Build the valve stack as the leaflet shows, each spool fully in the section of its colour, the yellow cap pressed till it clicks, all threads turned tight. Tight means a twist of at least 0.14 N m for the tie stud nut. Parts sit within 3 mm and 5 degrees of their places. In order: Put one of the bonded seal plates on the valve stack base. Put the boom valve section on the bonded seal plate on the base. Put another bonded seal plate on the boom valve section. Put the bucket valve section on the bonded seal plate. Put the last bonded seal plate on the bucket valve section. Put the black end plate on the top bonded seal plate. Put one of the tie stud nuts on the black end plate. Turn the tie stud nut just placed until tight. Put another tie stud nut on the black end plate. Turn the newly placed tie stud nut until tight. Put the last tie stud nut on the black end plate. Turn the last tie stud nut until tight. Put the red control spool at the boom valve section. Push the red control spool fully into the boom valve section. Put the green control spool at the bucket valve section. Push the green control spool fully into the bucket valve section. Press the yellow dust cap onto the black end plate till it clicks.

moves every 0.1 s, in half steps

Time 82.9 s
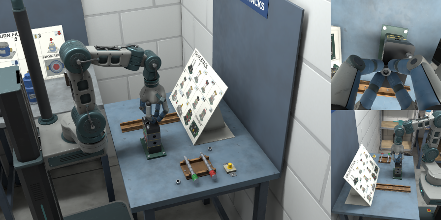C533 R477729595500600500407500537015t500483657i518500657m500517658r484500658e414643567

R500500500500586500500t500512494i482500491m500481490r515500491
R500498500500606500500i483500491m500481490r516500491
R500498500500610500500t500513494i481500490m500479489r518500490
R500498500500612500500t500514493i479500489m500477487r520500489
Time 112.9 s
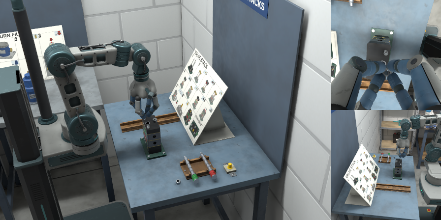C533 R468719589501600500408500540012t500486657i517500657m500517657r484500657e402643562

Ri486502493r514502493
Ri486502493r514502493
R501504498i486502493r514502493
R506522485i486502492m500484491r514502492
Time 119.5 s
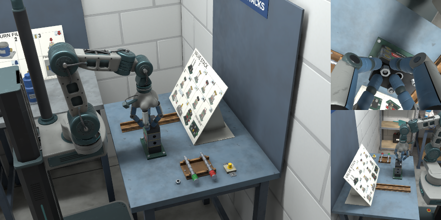C533 R470730585500600500494500600027t500477657i523500657m500523657r478500657e404643563

R500500500500390500500
R500500500500390500500t500505500i496500500m500495500r504500500
R500500500500390500500
R500500500500396500500t500505500i496500500m500495500r504500500
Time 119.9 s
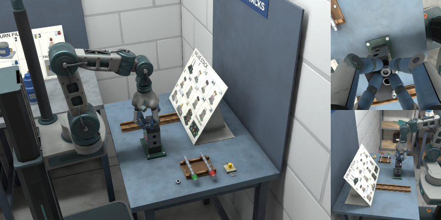C533 R470730585500600500424500565020t500481657i520500657m500520657r480500657e404643563

R500500500500434500500t500505500i496500500m500495500r504500500
R500500500500474500500t500505500i496500500m500495500r504500500
Rt500499500i501500500m500495500r499500500
Rt500504497i495500497m500495497r505500497
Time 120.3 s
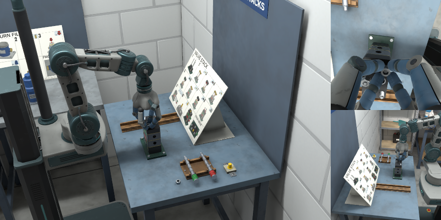C533 R470729585500600500408500539014t500483658i518500658m500516658r482500658e404643563

R500500500500508500500t500510494i486500493m500487492r514500492
R500500500500546500500t500515492i479500488m500480487r522500488
R500498500500588500500t500515492i479500488m500479487r522500488
R500498500500608500500m500480488
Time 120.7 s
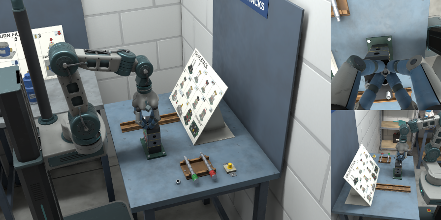C533 R470730585500600500425500566012t500484657i516500656m500514657r484500656e404643563

R500498500498612499500i480500489
R500498500498614499500
R500498500500614500500
R500498500502612501500
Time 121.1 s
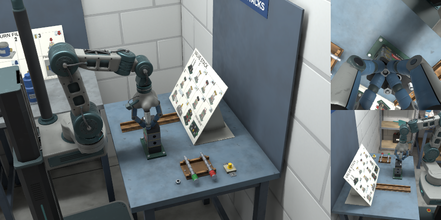C533 R470730585500600500497500600012t500484657i516500656m500514657r484500657e404643564

R500498500500612500500
R498498499500612500500
R498498499500612500500
R498498499500612500500e501498496
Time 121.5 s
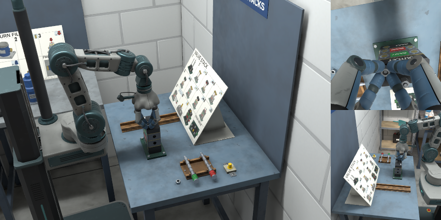C533 R470730585500600500571500571011t500484657i516500656m500514657r484500657e404644564

R498498499500612500500
R498498499502612501500
R498498499502612501500
R498498499500612500500
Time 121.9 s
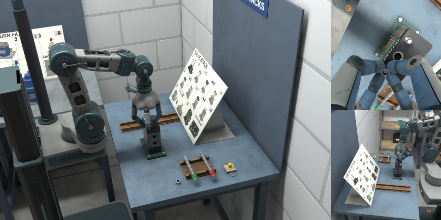C533 R470730585500600500600500497011t500484657i516500656m500515657r484500657e404643564

R498498501500612500500
R498498501500614500500
R498498501502612501500
R498498501502612501500
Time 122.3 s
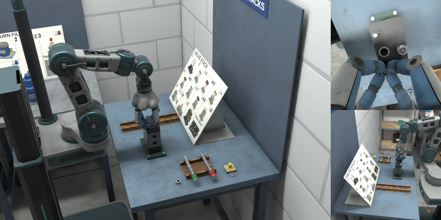C533 R470730585500600500566500424011t500484657i516500656m500515657r484500657e403644565

R498498501500612500500e500500500
R498498501500612500500
R498498501500612500500
R499498502500612500500
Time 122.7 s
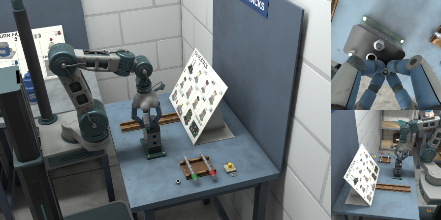C533 R470730585500600500490500401011t500484657i516500657m500514657r484500657e403644566

R499498502500612500500t500514493i480499488r520499488
R499498502500612500500i480499488r520499488
R499498502500606500500t500511495i485499492m500484491r516499492e497504505
R499498502500574500500t500504498i495500497m500495497r505500497
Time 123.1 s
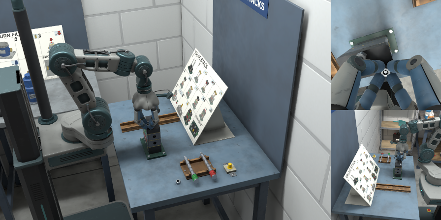C533 R470730585500600500421500438012t500484657i516500657m500515657r484500657e402645568

R499498502500534500500t500499500i501500500m500501500r499500500
R499498502500496500500t500497500i503500500m500503500r497500500
R499498502500468500500t500496500i504500500m500504500r496500500
R500500500500434500500
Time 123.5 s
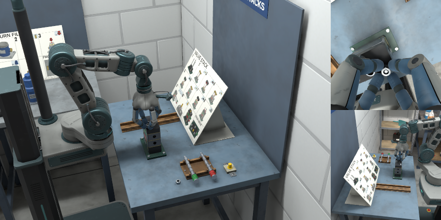C533 R470730585500600500419500442018t500481657i520500657m500518657r481500657e402646568

R500500500500406500500
R500500500500392500500t500498500m500503500r498500500
R500500500500390500500i501500500m500503500
R500500500500390500500
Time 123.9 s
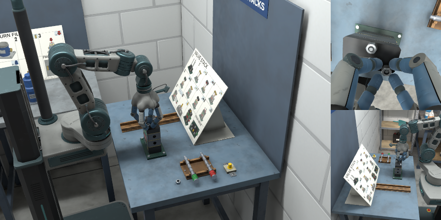C533 R470730585500600500478500402024t500478657i522500657m500521657r478500657e403645567

R500500500500390500500t500499500
R500500500500392500500
R500500500500392500500m500501500
R500500500500390500500
